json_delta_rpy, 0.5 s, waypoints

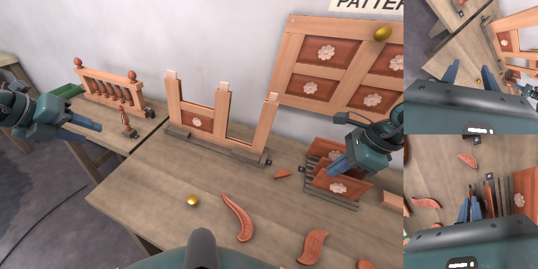R 404 -356 108, 11 21 -97, 89 -45 0, 5. L 448 288 204, 43 -44 -79, 12 -84 53, 51. Base. Head 0 42. Camera 113 0 501, 74 0 -67, 0 -100 0

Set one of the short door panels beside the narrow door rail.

{"right": {"position": {"x": -7.6, "y": 24.5, "z": 65.9}, "rotation": {"roll": 0.5, "pitch": -0.1, "yaw": 0.5}, "grip": 0.00}, "left": {"position": {"x": 0.1, "y": -0.1, "z": 0.3}}, "base": {"forward": 0.1, "left": 0.2, "turn_left": 0.0}, "head": {"pan": 0.0, "tilt": -0.2}}
